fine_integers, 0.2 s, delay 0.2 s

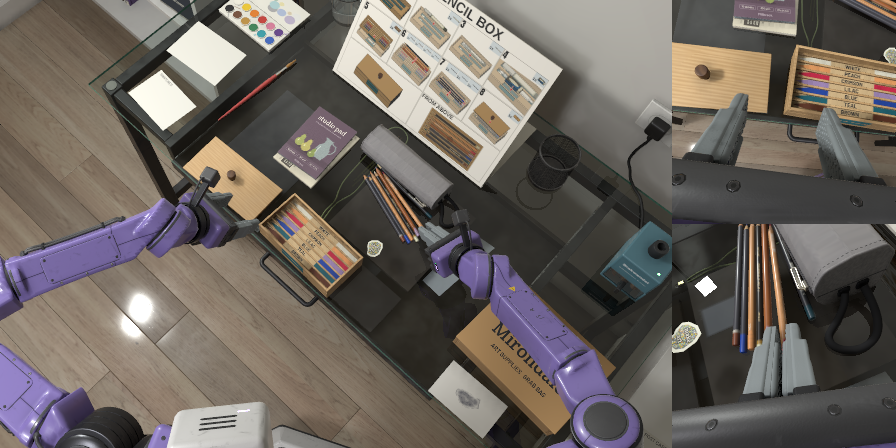R 642 -108 769, 50 58 -64, 76 -65 0, 7. L 524 237 879, 57 -30 -76, -46 -89 1, 63. Base. Camera 98 -81 2058, 36 11 -93, 31 -95 1
64249,-10760,76858,-23303,-10748,-10888,667,52389,23741,87887,27224,-6641,9940,6331,0,0,0

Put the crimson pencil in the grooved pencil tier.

63496,-11150,77796,-23306,-10759,-10865,23,52385,23752,87892,27224,-6641,9942,6331,7,0,-2
